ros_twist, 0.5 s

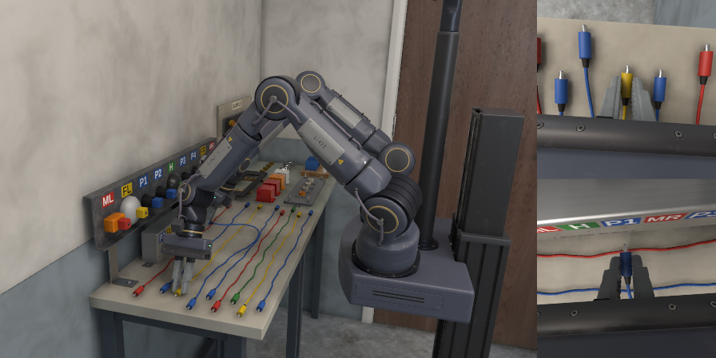R 595 -37 51, 41 0 -91, 0 -100 0, 12. L 521 304 15, 1 41 -91, 100 -3 0, 12. Base. Camera 81 1189 571, 24 -93 -28, -96 -26 3

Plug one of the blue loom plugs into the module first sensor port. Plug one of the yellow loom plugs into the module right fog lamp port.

right_twist: {linear: {x: 0.046, y: 0.001, z: -0.002}, angular: {x: 0.00, y: 0.01, z: 0.00}}
right_gripper: {position: 0.000}
left_twist: {linear: {x: 0.000, y: 0.000, z: 0.000}, angular: {x: 0.00, y: 0.00, z: 0.00}}
left_gripper: {position: 0.000}
cmd_vel: {linear: {x: 0.000, y: 0.000}, angular: {z: 0.000}}
